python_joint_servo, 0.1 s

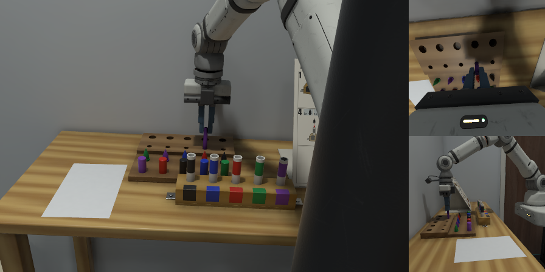R joints -15 43 79 0 58 18, 671 162 83, -1 0 -100, -6 -100 0, 9. Torso joints 417. Base. Camera -177 219 463, 90 -6 -43, -4 -100 4
arm.servo_j([-0.260, 0.756, 1.380, 0.000, 1.017, 0.320])
arm.gripper.move(0.009)
torso.move(0.417)
base.move(0.000, 0.000, 0.000)

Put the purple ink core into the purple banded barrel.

arm.servo_j([-0.260, 0.741, 1.366, 0.000, 1.044, 0.320])
arm.gripper.move(0.000)
